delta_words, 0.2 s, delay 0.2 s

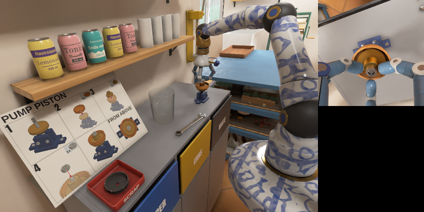R 203 373 934, 0 100 1, -100 0 -10, 28, tips 0 -22 133, 19 11 132, -19 11 132. Base. Camera 485, -4 48 88, 100 8 0

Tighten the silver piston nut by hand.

R right 1 down 1 near 1 ccw 51 tipright 1 close 8t500506500i496498500m504498500 B500500500
